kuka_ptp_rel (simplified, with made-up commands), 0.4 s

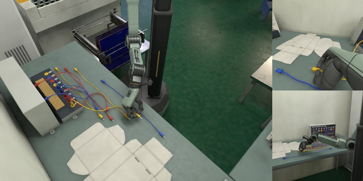R joints -96 16 90 -15 -62 67, 33 665 799, -35 38 -85, 75 66 -2, 0, tips 21 42 128, 24 69 131, 8 54 76, -13 51 68. Torso joints 595. Base. Camera 28 1259 1761, 1 -63 -78, -100 -2 0

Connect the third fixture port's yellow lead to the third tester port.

PTP_REL {A1 5.18, A2 -0.98, A3 12.31, A4 -1.84, A5 -14.17, A6 8.26}
GRIP(0.4)
